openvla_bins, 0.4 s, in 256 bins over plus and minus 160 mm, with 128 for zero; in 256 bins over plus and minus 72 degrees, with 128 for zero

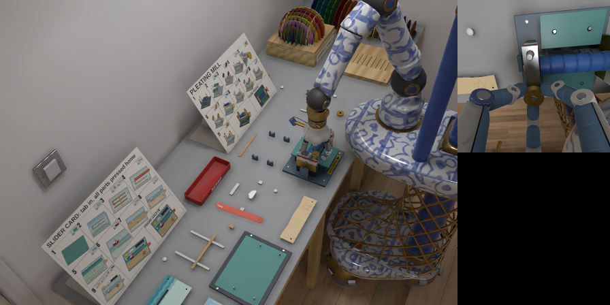R 301 6 1548, 10 68 73, 91 -36 21, 22, tips 0 -19 146, 16 9 146, -17 9 146. Base. Camera 1290, -9 -67 -73

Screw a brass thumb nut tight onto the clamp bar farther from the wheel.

128 127 128 136 180 184 12 128 130 126 125 127 126 130 126 126 128 128 128
